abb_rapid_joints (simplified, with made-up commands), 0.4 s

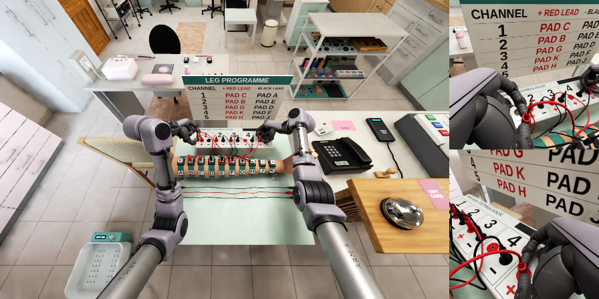R joints 52 7 44 48 -83 -16, 661 -182 926, -35 50 -79, 89 44 -12, 2, tips 15 34 108, 22 57 110, 5 46 62, -12 43 55, -28 40 50. L joints 33 -8 108 23 -108 28, 565 107 1076, -15 -58 -80, -99 5 16, 1, tips 15 -35 108, 22 -56 110, 5 -46 62, -12 -43 56, -28 -40 51. Torso joints 802. Base. Head 0 60. Camera 227 0 1579, 50 0 -87, 0 -100 0
T_ROB_R: MoveAbsJ [52.4,6.6,44.1,47.5,-83.2,-16.2], v10, fine, tool0;
T_ROB_R: g_MoveTo 1.9;
T_ROB_R: Set_thumb [14.7,34.2,107.9];
T_ROB_R: Set_index [21.7,56.7,109.9];
T_ROB_R: Set_middle [5.0,45.5,62.2];
T_ROB_R: Set_ring [-11.8,42.7,55.3];
T_ROB_R: Set_little [-27.8,40.3,50.2];
T_ROB_L: MoveAbsJ [33.5,-8.2,108.4,22.6,-107.7,28.4], v10, fine, tool0;
T_ROB_L: g_MoveTo 0.5;
T_ROB_L: Set_thumb [14.9,-35.4,108.3];
T_ROB_L: Set_index [21.7,-56.1,110.1];
T_ROB_L: Set_middle [5.0,-45.6,62.2];
T_ROB_L: Set_ring [-11.8,-43.3,55.7];
T_ROB_L: Set_little [-27.7,-40.0,51.1];
Set_torso [802.0];
Set_base [0.0,0.0,0.0];
Set_head [0.1,60.0];

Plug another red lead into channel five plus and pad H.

T_ROB_R: MoveAbsJ [51.5,6.7,47.0,47.4,-84.7,-14.6], v30, fine, tool0;
T_ROB_R: g_MoveTo 8.2;
T_ROB_R: Set_thumb [14.6,28.4,108.2];
T_ROB_R: Set_index [21.8,61.6,109.0];
T_ROB_R: Set_middle [5.0,45.5,63.2];
T_ROB_R: Set_ring [-11.9,42.6,55.3];
T_ROB_R: Set_little [-27.7,39.9,50.7];
T_ROB_L: MoveAbsJ [42.9,-6.7,97.9,24.0,-106.0,29.4], v150, fine, tool0;
T_ROB_L: g_MoveTo 0.3;
T_ROB_L: Set_thumb [17.9,-45.4,103.3];
T_ROB_L: Set_index [20.7,-45.1,103.1];
T_ROB_L: Set_middle [5.0,-45.7,62.2];
T_ROB_L: Set_ring [-11.7,-43.3,55.7];
T_ROB_L: Set_little [-27.7,-40.1,51.1];
Set_base [-0.3,-0.1,0.0];
Set_head [0.3,60.1];
